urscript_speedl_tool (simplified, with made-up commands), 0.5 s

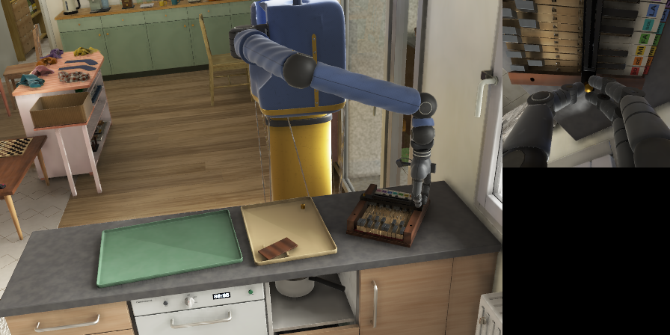R 524 1031 1667, 2 100 1, 48 -2 88, 3, tips 0 -14 177, 15 13 178, -15 9 177. Base. Camera 1131, -4 45 89, 100 8 0

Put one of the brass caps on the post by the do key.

speedl(in_tool([0.000, 0.000, 0.000, 0.00, 0.00, 0.00]), a=5)
rq_move(232)
set_thumb([0.000, -0.012, 0.000])
set_index([0.000, 0.012, 0.001])
set_middle([0.000, 0.012, 0.000])
set_base([0.000, 0.000, 0.000])
